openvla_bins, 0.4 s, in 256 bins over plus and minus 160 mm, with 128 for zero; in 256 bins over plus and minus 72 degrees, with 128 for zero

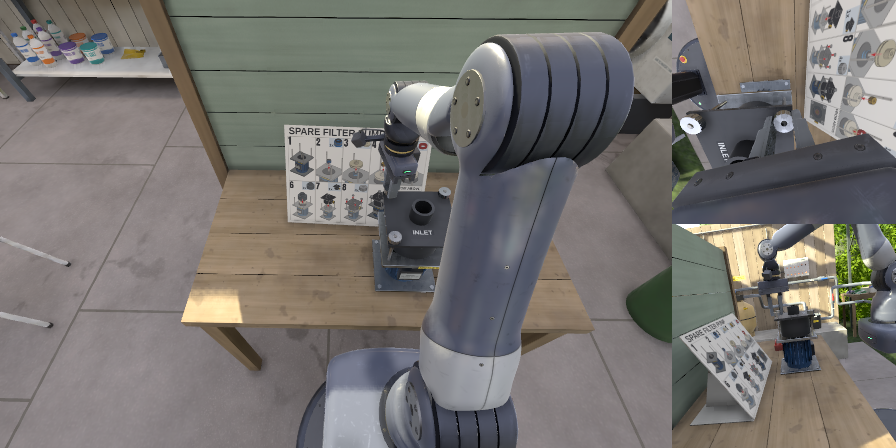R 129 -86 727, -1 59 81, -21 -79 58, 25. Base. Camera 799, 0 -59 -81

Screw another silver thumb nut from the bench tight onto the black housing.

128 129 130 128 170 185 1 128 128 128
